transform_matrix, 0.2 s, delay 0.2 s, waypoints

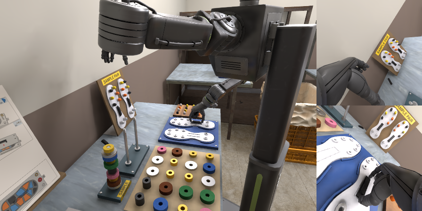R 288 -101 42, 1 1 -100, 90 43 1, 34, tips 12 8 104, 13 72 105, 5 37 60, -8 34 53, -18 33 48. L 432 301 435, 0 0 -100, -100 0 0, 81, tips 13 10 103, 18 -89 104, 3 -90 105, -11 -90 102, -24 -88 86. Base. Camera -195 779 572, 61 -69 -40, -76 -65 -3
right matrix: -0.434 0.901 0.006 0.288 0.901 0.434 0.007 -0.101 0.004 0.008 -1.000 0.042; gripper: 0.034; thumb: 0.012 0.008 0.104; index: 0.013 0.072 0.105; middle: 0.005 0.037 0.060; ring: -0.008 0.034 0.053; little: -0.018 0.033 0.048
left matrix: 0.000 -1.000 0.000 0.432 -1.000 0.000 0.000 0.301 0.000 0.000 -1.000 0.435; gripper: 0.081; thumb: 0.013 0.010 0.103; index: 0.018 -0.089 0.104; middle: 0.003 -0.090 0.105; ring: -0.011 -0.090 0.102; little: -0.024 -0.088 0.086
base: 0.000 0.000 0.000

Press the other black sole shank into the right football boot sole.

right matrix: -0.435 0.901 0.008 0.292 0.901 0.435 0.008 -0.103 0.004 0.011 -1.000 0.064; gripper: 0.027; thumb: 0.013 0.015 0.104; index: 0.013 0.065 0.105; middle: 0.005 0.037 0.063; ring: -0.008 0.034 0.055; little: -0.018 0.033 0.050
left matrix: 0.000 -1.000 -0.001 0.432 -1.000 0.000 0.000 0.300 0.000 0.001 -1.000 0.435
